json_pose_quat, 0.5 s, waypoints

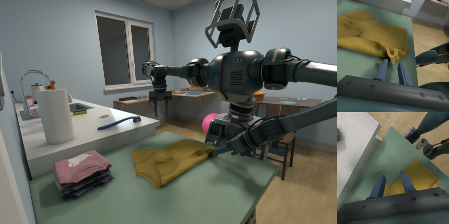R 392 -196 983, 0 -1 -100, -77 64 0, 41. L 362 118 875, 0 -81 -58, -100 0 1, 28. Base. Camera 918 419 1182, -66 -71 -23, -72 69 -5
{"right": {"position": [0.392, -0.196, 0.983], "rotation": [0.002, 0.427, -0.904, 0.002], "gripper": 0.041}, "left": {"position": [0.362, 0.118, 0.875], "rotation": [0.325, 0.631, -0.627, 0.322], "gripper": 0.028}, "base": [0.000, 0.000, 0.000]}

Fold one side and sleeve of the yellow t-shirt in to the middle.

{"left": {"position": [0.362, 0.096, 0.859], "rotation": [0.324, 0.631, -0.627, 0.322]}}
